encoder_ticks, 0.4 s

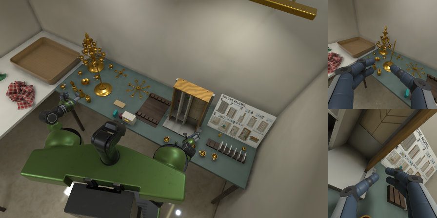R joints 27 -13 110 25 -59 21, 536 -414 885, 82 -49 -30, -12 -66 74, 13, tips 0 -16 145, 12 15 146, -12 15 147. L joints 49 11 141 70 -97 76, 501 436 1221, 91 25 -34, 26 -97 0, 34, tips 0 26 145, 12 -25 147, -12 -25 146. Torso joints 633. Base. Camera -217 -183 2276, 56 2 -83, 14 -99 6
2352,1895,3302,2335,1382,2289,13,0,-16,145,12,15,146,-12,15,147,2604,2173,3654,2845,944,2912,34,0,26,145,12,-25,147,-12,-25,146,633,0,0,2048

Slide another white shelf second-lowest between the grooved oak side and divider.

2677,1973,3174,2769,1186,2117,13,0,-16,145,12,15,146,-12,15,147,2604,2173,3655,2845,944,2913,34,0,26,145,12,-25,147,-12,-25,146,633,0,0,2048
